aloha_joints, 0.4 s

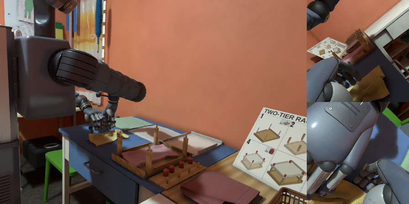R joints 73 -11 -89 64 75 -77 -14, 457 154 51, 0 -47 -88, 1 88 -47, 43, tips 15 18 124, 21 76 125, 4 76 125, -13 76 122, -27 79 109. L joints 36 70 -69 114 136 -41 -94, 348 153 50, 0 -47 -88, 1 88 -47, 43, tips 15 -18 124, 21 -76 125, 4 -76 125, -13 -77 122, -28 -78 109. Torso joints 674. Base. Camera -247 -877 432, 70 69 -18, 71 -70 7
[0.624, 1.223, -1.212, 1.983, 2.374, -0.719, -1.637, 0.45, 0.015, -0.018, 0.124, 0.021, -0.076, 0.125, 0.004, -0.076, 0.125, -0.013, -0.077, 0.122, -0.028, -0.078, 0.109, 1.269, -0.192, -1.560, 1.116, 1.314, -1.349, -0.252, 0.45, 0.015, 0.018, 0.124, 0.021, 0.076, 0.125, 0.004, 0.076, 0.125, -0.013, 0.076, 0.122, -0.027, 0.079, 0.109, 0.674, 0.000, 0.000, 0.000]

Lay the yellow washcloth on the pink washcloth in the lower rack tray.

[0.853, 1.299, -1.256, 2.156, 2.035, -0.774, -1.154, 0.52, 0.015, -0.014, 0.124, 0.021, -0.079, 0.125, 0.004, -0.080, 0.125, -0.013, -0.080, 0.122, -0.028, -0.082, 0.109, 1.299, -0.068, -1.482, 1.302, 1.363, -1.217, -0.223, 0.52, 0.015, 0.014, 0.124, 0.021, 0.078, 0.125, 0.004, 0.079, 0.125, -0.013, 0.079, 0.122, -0.028, 0.081, 0.109, 0.673, 0.000, 0.000, 0.000]
